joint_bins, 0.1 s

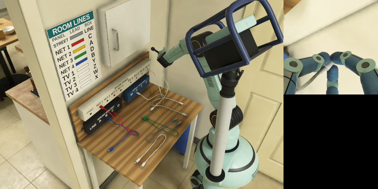R joints 18 23 107 68 -38 17, 566 -341 342, 50 -78 -38, -63 -63 45, 8, tips 0 -10 147, 8 5 147, -12 11 147. Torso joints 301. Base. Camera -186 913 1200, 46 -61 -64, -80 -60 -1

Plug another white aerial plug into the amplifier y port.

129 126 136 105 136 144 0 128 128 128 128 128 128 128 128 128 128 128 128 128
